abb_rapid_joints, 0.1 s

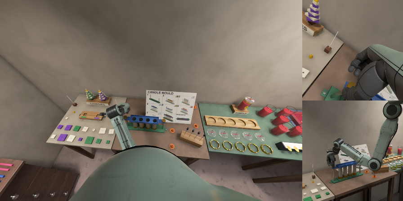R joints -19 9 110 -20 -88 30, 595 123 172, 0 0 -100, 96 -27 0, 44, tips 21 22 149, 31 85 150, 8 85 150, -13 49 79. Torso joints 748. Base. Camera 104 -13 923, 62 -11 -78, -17 -99 0
MoveAbsJ [-19.2,8.9,110.5,-20.0,-88.0,29.8], vmax, fine, tool0;
g_MoveTo 44.0;
Set_thumb [20.7,22.2,148.9];
Set_index [30.6,85.2,149.5];
Set_middle [8.0,85.4,149.9];
Set_ring [-13.3,48.5,79.3];
Set_torso [748.4];
Set_base [0.0,0.0,0.0];

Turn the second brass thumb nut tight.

MoveAbsJ [-18.4,10.8,108.0,-19.6,-87.1,29.5], vmax, fine, tool0;
g_MoveTo 35.4;
Set_thumb [20.5,30.4,147.9];
Set_index [30.7,85.3,149.5];
Set_ring [-13.3,48.5,79.4];
Set_base [-0.1,0.0,0.0];
